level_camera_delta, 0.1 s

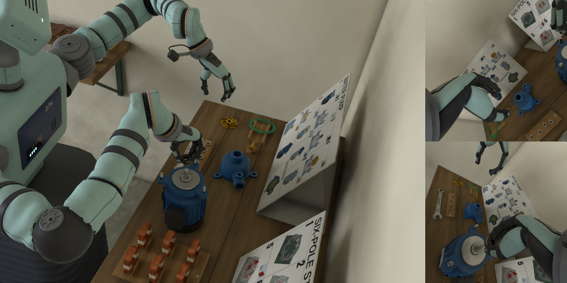R -9 707 728, 0 100 0, 89 0 45, 17, tips 13 24 104, 20 53 105, 5 53 105. L 58 671 939, 0 100 1, -93 0 37, 38, tips 13 -14 104, 20 -65 105, 6 -65 105. Base. Camera 938, 5 67 74, 100 -8 0

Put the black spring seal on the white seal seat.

R500503500500500501485t501513497i499493498m500494498 L500500500500500500499t500501500i500500500m500500500 B500500500
